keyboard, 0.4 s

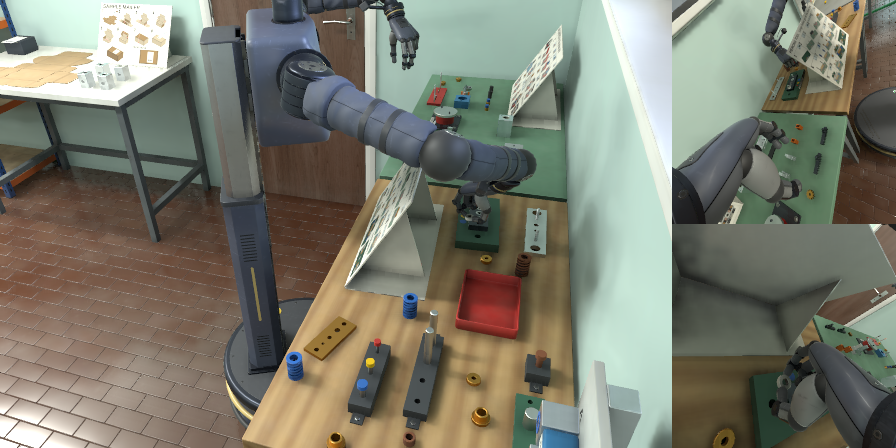R 314 795 1165, -1 100 0, -62 0 79, 8, tips 17 31 106, 18 63 107, 6 44 64, -10 42 58, -22 41 52. L 189 579 1770, 0 100 0, -45 0 89, 57, tips 15 -11 124, 24 -82 125, 6 -83 126, -10 -40 66, -21 -40 59. Base. Camera 1672, -2 56 83, 100 4 0

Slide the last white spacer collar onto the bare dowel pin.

R> d12 r6 w11 e16 x4 L> x1
